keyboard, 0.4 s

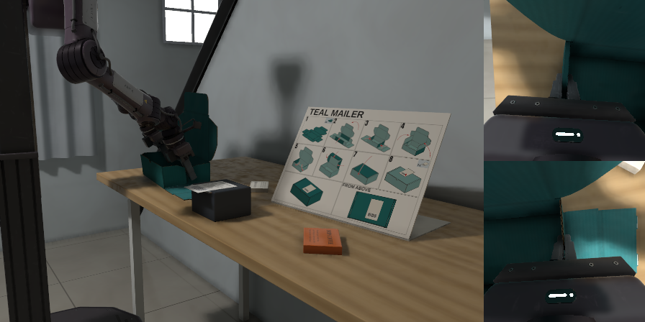R -164 292 1420, 36 91 21, 47 2 -88, 2. L -277 270 1630, 41 88 24, 47 2 -88, 8. Base. Camera 329, 0 17 99, 100 0 0

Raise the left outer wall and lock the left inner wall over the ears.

R> x2 L> f9 x4
